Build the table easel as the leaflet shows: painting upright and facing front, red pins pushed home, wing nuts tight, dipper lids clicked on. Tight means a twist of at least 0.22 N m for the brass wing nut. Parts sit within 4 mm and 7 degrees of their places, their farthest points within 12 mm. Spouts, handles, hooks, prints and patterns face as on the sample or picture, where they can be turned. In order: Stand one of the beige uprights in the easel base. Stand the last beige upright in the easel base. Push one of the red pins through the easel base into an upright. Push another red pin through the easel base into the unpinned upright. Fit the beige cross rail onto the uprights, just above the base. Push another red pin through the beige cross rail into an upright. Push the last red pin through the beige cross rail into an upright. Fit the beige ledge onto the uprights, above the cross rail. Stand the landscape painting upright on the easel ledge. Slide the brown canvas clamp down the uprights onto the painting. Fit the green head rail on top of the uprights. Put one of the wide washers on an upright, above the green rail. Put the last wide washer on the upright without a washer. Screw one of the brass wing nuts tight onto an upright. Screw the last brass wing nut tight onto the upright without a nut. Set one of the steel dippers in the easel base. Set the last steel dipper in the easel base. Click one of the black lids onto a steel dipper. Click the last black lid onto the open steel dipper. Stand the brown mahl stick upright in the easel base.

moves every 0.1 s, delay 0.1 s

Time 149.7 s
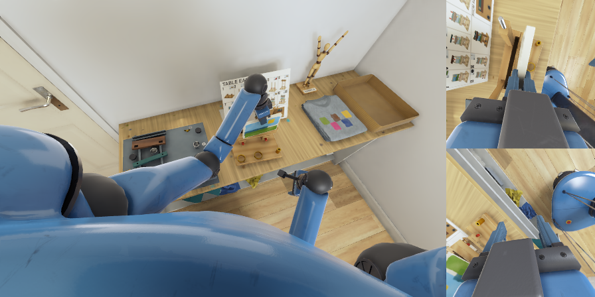C561 R581677301508597524478525406066e553648216 L550647369530595508525501403013e489628304

L499499516499503504500
L498501508500501501500
hold
hold
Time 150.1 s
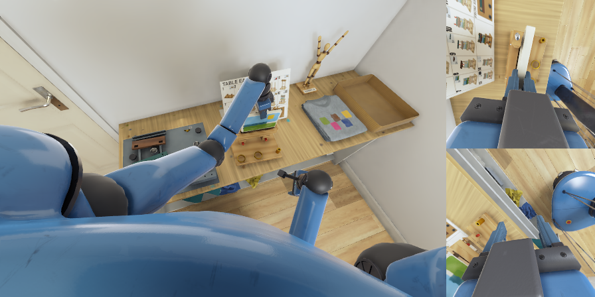C561 R581677301508597524478525406066e554648216 L550646374525597505520500402013e493621311

hold
L500503501
L500507502501501500500
L500509502
